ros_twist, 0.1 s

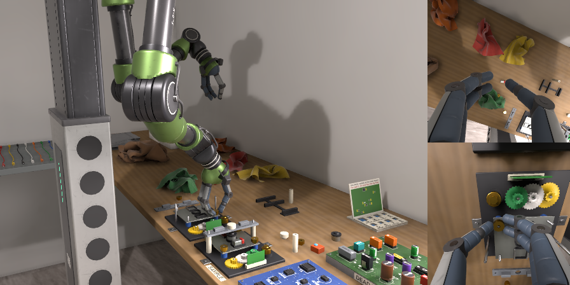R 246 -110 842, -2 0 -100, -100 -6 2, 15, tips 0 -17 145, 12 15 146, -12 15 146. L 467 289 1141, 27 5 -96, 29 -96 3, 20, tips 0 20 146, 12 -18 147, -12 -18 147. Base. Camera -327 -1188 1330, 46 86 -22, 88 -47 -2

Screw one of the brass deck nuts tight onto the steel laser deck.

right_twist: {linear: {x: -0.001, y: -0.004, z: -0.001}, angular: {x: -0.01, y: 0.00, z: 0.95}}
right_gripper: {position: 0.014}
right_thumb: {thumb_x: 0.000, thumb_y: 0.000, thumb_z: 0.000}
right_index: {index_x: 0.000, index_y: 0.000, index_z: 0.000}
right_middle: {middle_x: 0.000, middle_y: 0.000, middle_z: 0.000}
left_twist: {linear: {x: 0.000, y: 0.000, z: 0.000}, angular: {x: 0.00, y: 0.00, z: 0.00}}
left_gripper: {position: 0.020}
left_thumb: {thumb_x: 0.000, thumb_y: 0.000, thumb_z: 0.000}
left_index: {index_x: 0.000, index_y: 0.000, index_z: 0.000}
left_middle: {middle_x: 0.000, middle_y: 0.000, middle_z: 0.000}
cmd_vel: {linear: {x: 0.000, y: 0.000}, angular: {z: 0.00}}
